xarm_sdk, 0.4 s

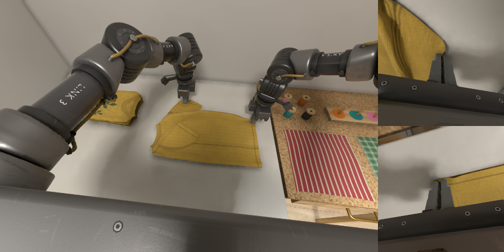R 562 -233 15, 0 0 -100, -100 2 0, 4. L 646 80 15, 0 0 -100, 100 -1 0, 2. Base. Head 6 57. Camera 119 7 608, 54 6 -84, 10 -99 0
right.set_servo_cartesian([562.5, -233.3, 15.2, 180.0, 0.0, -90.9])
right.set_gripper_position(29)
left.set_servo_cartesian([646.0, 80.4, 15.0, 179.8, 0.2, 89.3])
left.set_gripper_position(19)
base.move(0.0, 0.0, 0.0)
head.move(6.0, 57.0)

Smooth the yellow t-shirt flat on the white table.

right.set_servo_cartesian([561.6, -233.7, 21.6, 181.6, 0.2, -91.0])
right.set_gripper_position(43)
left.set_servo_cartesian([643.0, 80.5, 32.3, 178.6, 0.1, 89.3])
left.set_gripper_position(40)
